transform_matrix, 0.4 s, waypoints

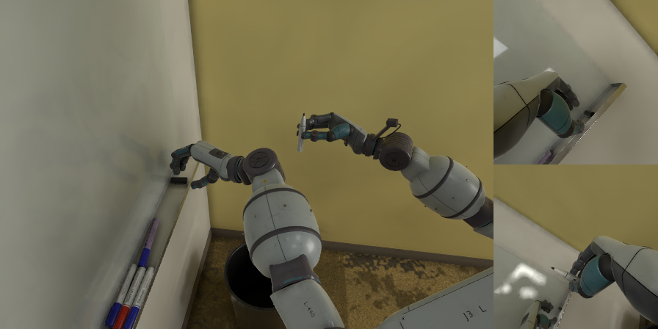R 760 185 836, 41 91 0, 91 -41 0, 11, tips 22 42 153, 31 72 155, 6 74 155. L 865 510 769, 49 38 -79, -76 -26 -60, 37, tips 21 -29 154, 30 -86 155, 6 -87 155. Camera 180 822 1427, 61 -46 -64, -60 -80 0
right matrix: 0.001 0.913 0.408 0.760 0.003 -0.408 0.913 0.185 1.000 0.000 -0.003 0.836; gripper: 0.011; thumb: 0.022 0.042 0.153; index: 0.031 0.072 0.155; middle: 0.006 0.074 0.155
left matrix: 0.428 -0.761 0.487 0.865 -0.889 -0.258 0.379 0.510 -0.163 -0.595 -0.787 0.769; gripper: 0.037; thumb: 0.021 -0.029 0.154; index: 0.030 -0.086 0.155; middle: 0.006 -0.087 0.155

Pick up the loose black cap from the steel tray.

right gripper: 0.000; thumb: 0.024 0.067 0.144; index: 0.029 0.055 0.148; middle: 0.006 0.065 0.151
left matrix: 0.012 -0.925 0.381 0.883 -0.971 0.080 0.226 0.505 -0.239 -0.373 -0.897 0.792; thumb: 0.021 -0.029 0.153
